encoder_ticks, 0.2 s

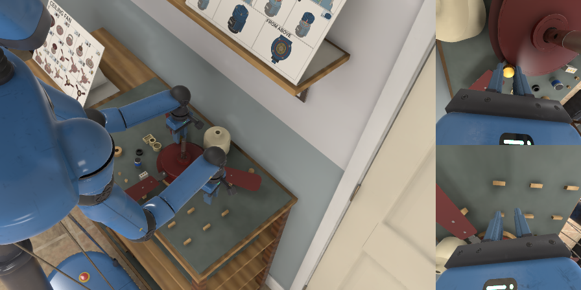R joints -6 12 87 0 -100 -98, 510 -169 887, 0 0 -100, -97 -25 0, 28. L joints -12 28 66 0 -94 106, 589 105 897, 0 1 -100, -100 -7 0, 24. Torso joints 776. Base. Camera -131 -797 2284, 45 44 -78, 75 -66 6
1977,2188,3042,2045,912,929,28,1907,2366,2796,2045,980,3256,24,776,0,0,2048

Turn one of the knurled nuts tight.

1977,2188,3042,2045,912,930,28,1909,2363,2801,2049,983,2943,0,775,0,0,2048
